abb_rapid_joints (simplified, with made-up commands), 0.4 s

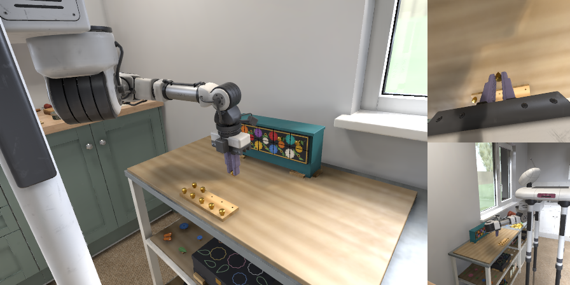R joints -60 85 100 138 -75 -87 -79, 569 -52 85, 7 1 -100, 0 -100 -1, 13. Torso joints 650. Base. Camera 99 -490 427, 63 69 -36, 71 -70 -8
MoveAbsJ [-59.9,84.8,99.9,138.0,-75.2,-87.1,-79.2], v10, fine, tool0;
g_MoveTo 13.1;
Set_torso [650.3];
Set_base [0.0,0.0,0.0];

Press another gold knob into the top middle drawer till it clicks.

MoveAbsJ [-60.4,84.9,107.8,142.4,-32.1,-81.0,-89.5], v300, fine, tool0;
g_MoveTo 0.1;
Set_base [-0.1,0.0,0.0];
